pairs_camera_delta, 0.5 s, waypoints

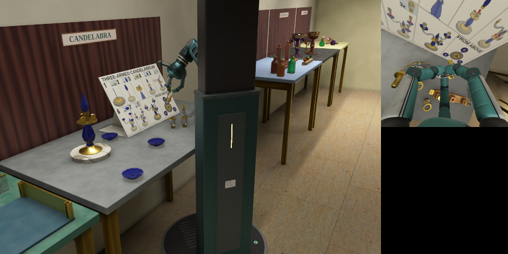R -103 -197 1692, -33 69 65, 57 -40 72, 10, tips 0 -10 149, 9 5 150, -16 10 152. Base. Camera 587, -2 -94 -35

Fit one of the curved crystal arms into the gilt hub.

position x=-62 y=+7 z=-42 rotation rx=+12.1 ry=-29.4 rz=-10.8 grip=-3 thumb thumb_x=+0 thumb_y=+14 thumb_z=-8 index index_x=-22 index_y=-12 index_z=-17 middle middle_x=+30 middle_y=-17 middle_z=-20 | base forward=+0 left=+0 turn_left=+0.0
